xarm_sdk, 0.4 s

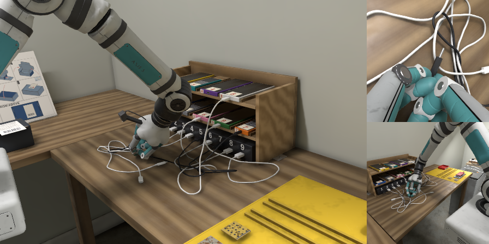R 510 145 15, -30 57 -76, 95 28 -15, 7, tips 0 -6 145, -21 7 90, 7 11 147, 15 3 115, 9 -7 116. Base. Camera 165 -793 459, 45 83 -34, 86 -50 -7
arm.set_servo_cartesian([509.7, 145.0, 14.6, -168.5, -38.9, 99.5])
arm.set_gripper_position(37)
arm.move_thumb(0.0, -6.3, 144.7)
arm.move_index(-21.1, 6.7, 90.5)
arm.move_middle(7.0, 10.8, 147.4)
arm.move_ring(14.8, 2.6, 114.6)
arm.move_little(9.4, -7.5, 116.4)
base.move(0.0, 0.0, 0.0)

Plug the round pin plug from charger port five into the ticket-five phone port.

arm.set_gripper_position(0)
arm.move_thumb(0.0, -1.2, 141.9)
arm.move_index(-20.1, 6.6, 93.2)
arm.move_middle(6.0, 6.0, 145.9)
arm.move_ring(13.9, -1.8, 110.6)
arm.move_little(11.7, -3.2, 111.7)
